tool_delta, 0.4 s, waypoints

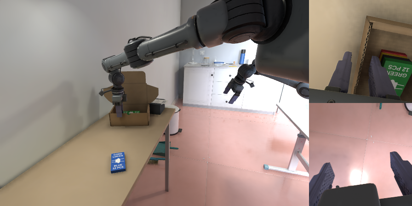R 497 376 1084, -23 90 36, -2 -37 93, 94. L -208 395 885, 0 100 0, 0 0 100, 30. Base. Camera 478, -1 35 94, 100 2 0

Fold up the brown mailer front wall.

R500500500 L500500514500500501500 B500500500
